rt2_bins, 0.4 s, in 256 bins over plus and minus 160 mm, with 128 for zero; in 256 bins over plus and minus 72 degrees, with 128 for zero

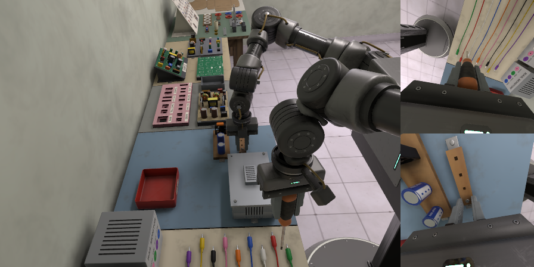R 478 -265 25, 0 1 -100, -100 0 0, 20. L 420 223 271, 0 0 -100, 98 18 0, 29. Camera 528 615 782, 9 -79 -61, -99 -4 -10

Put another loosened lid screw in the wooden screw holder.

0 126 131 146 128 128 128 209 128 128 128 128 128 128 254
